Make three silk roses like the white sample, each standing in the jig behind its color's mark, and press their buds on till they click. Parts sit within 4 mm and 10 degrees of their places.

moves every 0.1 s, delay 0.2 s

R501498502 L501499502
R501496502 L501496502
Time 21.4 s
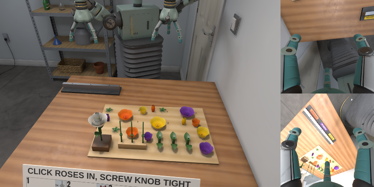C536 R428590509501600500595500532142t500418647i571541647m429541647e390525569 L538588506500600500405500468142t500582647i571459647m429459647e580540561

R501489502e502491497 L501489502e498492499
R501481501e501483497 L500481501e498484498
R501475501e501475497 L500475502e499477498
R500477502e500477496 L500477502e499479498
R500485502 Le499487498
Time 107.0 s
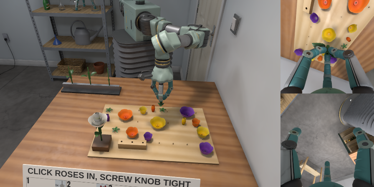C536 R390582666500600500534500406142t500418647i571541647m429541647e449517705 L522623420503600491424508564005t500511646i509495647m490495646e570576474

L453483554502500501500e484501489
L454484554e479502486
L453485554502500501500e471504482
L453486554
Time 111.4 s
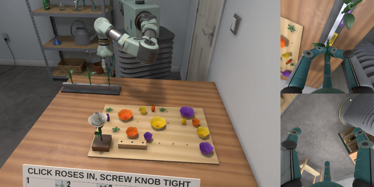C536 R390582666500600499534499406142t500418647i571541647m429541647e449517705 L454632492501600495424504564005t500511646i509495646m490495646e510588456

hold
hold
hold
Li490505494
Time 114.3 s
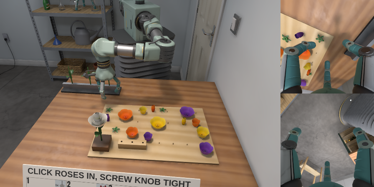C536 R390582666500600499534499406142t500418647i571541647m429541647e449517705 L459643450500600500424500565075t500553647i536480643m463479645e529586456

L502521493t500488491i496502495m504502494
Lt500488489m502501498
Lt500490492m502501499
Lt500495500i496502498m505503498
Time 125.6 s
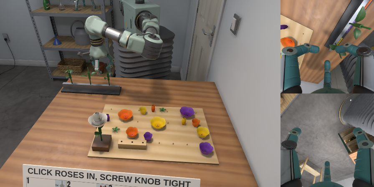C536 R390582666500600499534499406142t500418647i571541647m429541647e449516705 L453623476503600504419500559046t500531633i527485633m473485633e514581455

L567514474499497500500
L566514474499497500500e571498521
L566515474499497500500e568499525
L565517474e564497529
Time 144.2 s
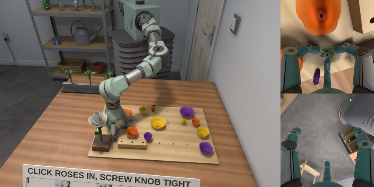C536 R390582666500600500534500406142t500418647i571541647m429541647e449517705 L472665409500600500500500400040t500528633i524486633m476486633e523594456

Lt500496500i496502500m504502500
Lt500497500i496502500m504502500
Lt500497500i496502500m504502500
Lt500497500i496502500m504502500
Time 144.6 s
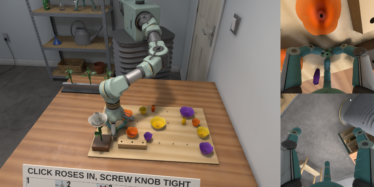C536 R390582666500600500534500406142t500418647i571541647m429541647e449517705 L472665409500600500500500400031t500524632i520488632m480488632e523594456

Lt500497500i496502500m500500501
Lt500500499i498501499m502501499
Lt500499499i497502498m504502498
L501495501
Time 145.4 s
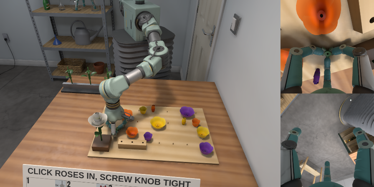C536 R390582666500600500534500406142t500418647i571541647m429541647e449517705 L472665409500600500500500400025t500522632i517491632m482490633e523594456

L491448538
L489452547
L487457553
L486462557
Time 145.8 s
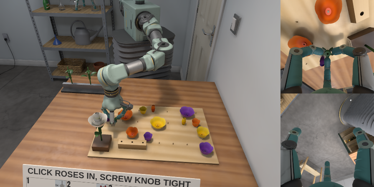C536 R390581666500600500534500406142t500418647i571541647m429541647e449517705 L471651415500600500500500400025t500522632i517491632m483490633e528589456

L486466559
L485469561
L486472562
L485474563
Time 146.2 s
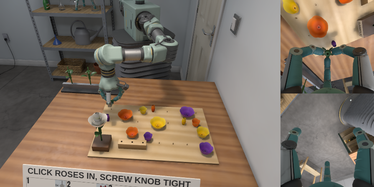C536 R390581666500600500534500406142t500418647i571541647m429541647e449517705 L466638432500600499500499400025t500522632i517491632m483490633e532585457

L485476564
L484478565
L484479565
L484481565
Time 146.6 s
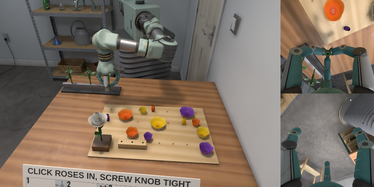C536 R390581666500600500534500406142t500418647i571541647m429541647e449517705 L461630452500600499500499400025t500522632i517491632m483490633e530585457

L484483565
L485485564
L485488563
L488492555e456501502
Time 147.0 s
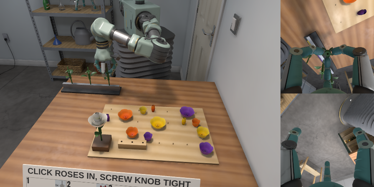C536 R390582666500600500534500406142t500418647i571541647m429541647e449517705 L455624473500600499500499400025t500522632i517491632m483490633e520586456

L490497543t500499500i497500499m503502497e464499503
L494500528e478497502
Le489499501
hold
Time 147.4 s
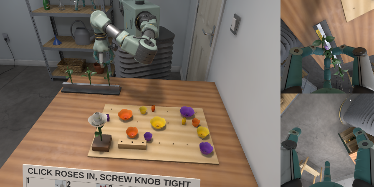C536 R390582666500600500534500406142t500418647i571541647m429541647e449517705 L451621491500600499500499400025t500522632i517491632m483490633e506587456

hold
hold
hold
L501499501
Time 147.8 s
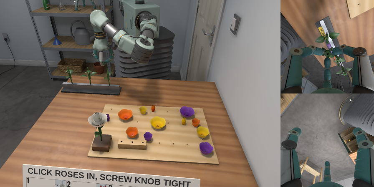C536 R390582666500600500534500406142t500418647i571541647m429541647e449516705 L450621494500600500500500400025t500522632i517490632m482490632e504586456

L502500500
L507502498501500503500
L512506496502500506500
L512510495502500506500
L509513497502500505500
L504513499
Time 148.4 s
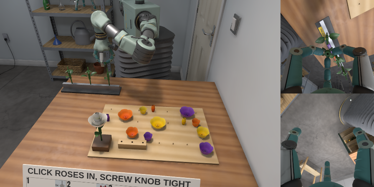C536 R390582666500600499534499406142t500418647i571541647m429541647e449516705 L451622494498600501500501400025t500522632i517490632m482490632e507587456

L502513500i498501499
L501515500
L501517500
L502521500
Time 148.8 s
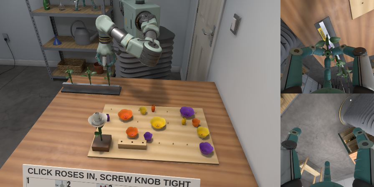C536 R390581666500600499534499406142t500418647i571541647m429541647e449516705 L453627493494600502500502400025t500522632i517490632m482490632e513589456

L502522500
L502516500
L501509500
hold
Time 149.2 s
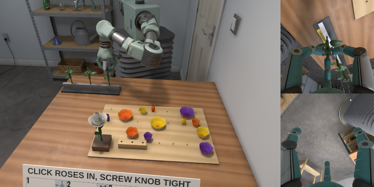C536 R390582666500600499534499406142t500418647i571541647m429541647e449516705 L453633493493600502499502400025t500522632i517490632m482490632e515592456

hold
hold
hold
hold
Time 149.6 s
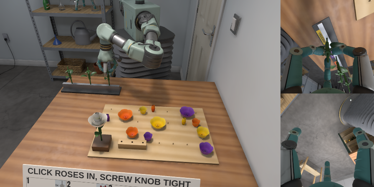C536 R390582666500600499534500406142t500418647i571541647m429541647e449516705 L453636493493600502500502400025t500522632i517490632m482490632e515593456

hold
L501499500
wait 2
Lt500501502i501500501m502501500
Lt500510508i512494511m491494510
Lt500532516i533481517m469482517
Lt500552513i545473514m455473514
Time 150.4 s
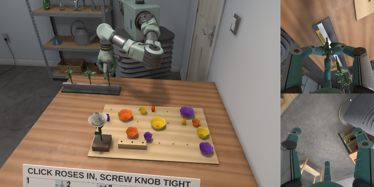C536 R390582666500600500534500406142t500418647i571541647m429541647e449516705 L453636493493600502499502400026t500523633i517490633m482490633e516593456

Li542475504m457475505
Lt500532501
Lt500514497i512493497m487492497
hold
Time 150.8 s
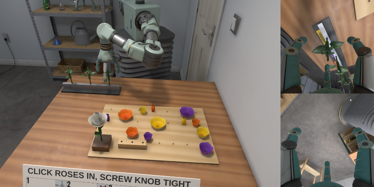C536 R390582666500600499534499406142t500418647i571541647m429541647e449516705 L453636493493600502499502400129t500572649i563463649m437464649e515593456

Lt500505499m498499499
Lt500503500
L501496501t500492500i495503500m505503500
L501487500t500487500i490506500m510506500
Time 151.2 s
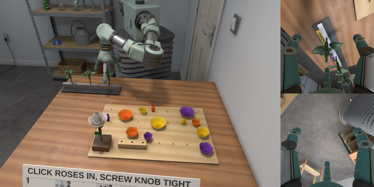C536 R390582666500600500534500406142t500418647i571541647m429541647e449516705 L453636493493600502500502400142t500582647i570459647m429459647e516593456

L503476498m510506500
L509464491t500492499i491505499m509505499
L518460481t500494500i491505500m509505500
L530466468500500499500t500495500i491506500m510506500
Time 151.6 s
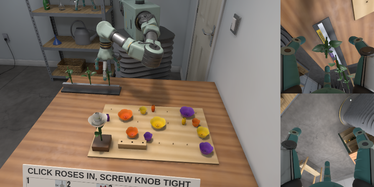C536 R390582666500600500534500406142t500418647i571541647m429541647e449516705 L453632492493600502499502400124t500570647i561465647m439465647e515592456

L539477458t500494500i490506500m510506500
L545489451t500493500i490506500m510506500
L547497448499500499500t500493500i492505500m504502500
L547502448t500492500i496502500m504502500
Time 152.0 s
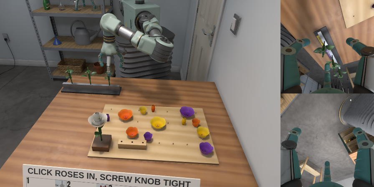C536 R390582666500600499534499406142t500418647i571541647m429541647e449516705 L462622482494600503499503400102t500562647i550471647m451472647e526585456

L547505448499500498500t500492500i497501500m503502500
L546508449t500502500i498501500m502501500e549483520
L546510449499499498500t500499500i492504499m507504499
L546512449t500498500i499501500m501501500
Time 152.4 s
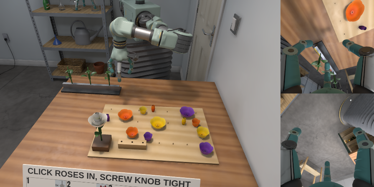C536 R390581666500600499534499406142t500418647i571541647m429541647e449516705 L477623465495600502499502400087t500553647i544475647m456474647e547577461

L547513449t500495500
L546515449499500499500t500500499m499499500
L546517450498500498500t500497500i502499500m499499500
L545519451t500498500e512497508
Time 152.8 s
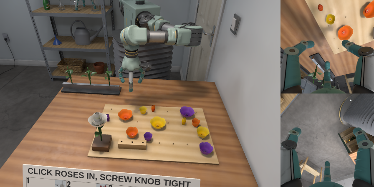C536 R390581666500600499534500406142t500418647i571541647m429541647e449517705 L492627449497600502500502400083t500552647i541476647m458476647e560573468

L545520451
L544523452499500499500
L543525453499500499500
L540528456
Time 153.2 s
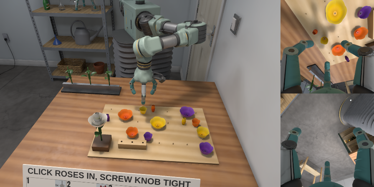C536 R390582666500600499534499406142t500418647i571541647m429541647e449517705 L506633433498600501500501400083t500550647i543475647m457475647e565570471

L535529462
L526528473499500499500
L516523483
L508514492
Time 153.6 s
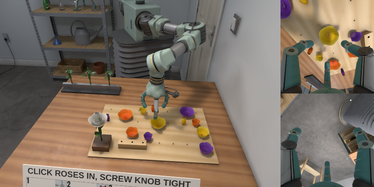C536 R390581666500600500534500406142t500418647i571541647m429541647e449517705 L519643419499600501500501400083t500550647i543475647m457475647e565572471

hold
hold
hold
hold
